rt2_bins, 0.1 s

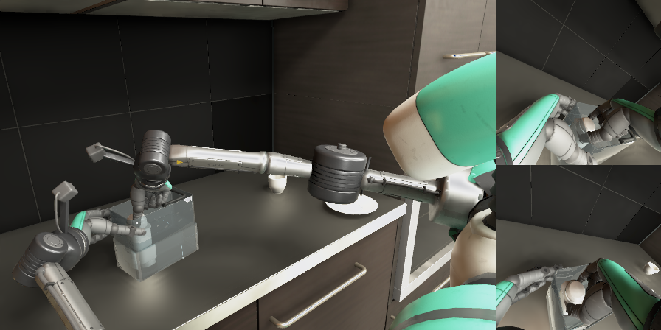R 716 48 115, 21 17 -96, 70 -71 2, 24, tips 15 18 125, 15 71 125, 6 44 66, -9 41 58, -21 40 52. L 714 82 123, -9 -94 -34, -99 10 0, 96, tips 14 11 123, 21 -104 125, 5 -97 126, -12 -97 122, -28 -97 106. Camera 107 453 467, 57 -76 -32, -80 -59 -3

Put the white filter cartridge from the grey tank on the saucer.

0 128 128 128 129 129 130 229 128 128 128 128 128 128 128 128 128 128 128 128 128 128 128 128 128 128 128 128 128 39 128 128 128 128 128 128 128 128 128 128 128 128 128 128 128
